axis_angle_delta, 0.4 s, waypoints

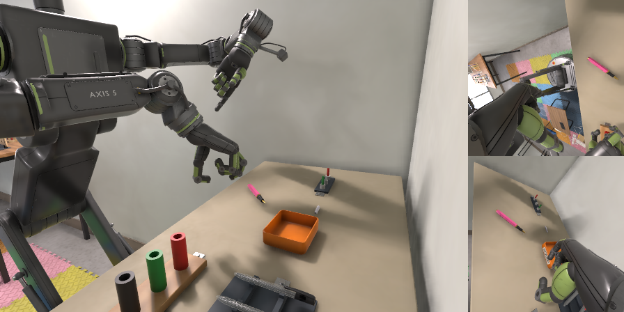R 495 16 876, 2 -3 -100, 71 70 -1, 25, tips 17 19 106, 16 75 107, 7 44 74, -10 40 66, -21 39 60. L 403 206 1047, 0 -80 -60, 69 -44 58, 72, tips 15 12 123, 15 -106 124, 7 -44 74, -10 -40 66, -21 -39 59. Base. Camera 786 -435 1087, -47 84 -27, 88 48 -4

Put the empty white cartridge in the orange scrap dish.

right position: 0.3 -3.6 2.4; thumb: 0.0 0.0 0.0; index: 0.0 0.0 0.0; middle: 0.0 0.0 -0.1; ring: 0.0 0.0 0.0; little: 0.0 0.0 0.0
left position: 2.1 -2.1 0.0; rotation: -0.73 0.26 0.63 15.1; gripper: 4.4; thumb: 0.0 -1.8 -0.3; index: 0.0 2.2 -0.8; middle: 0.0 0.0 0.0; little: 0.0 0.0 0.0
base: 0.0 0.0 0.0
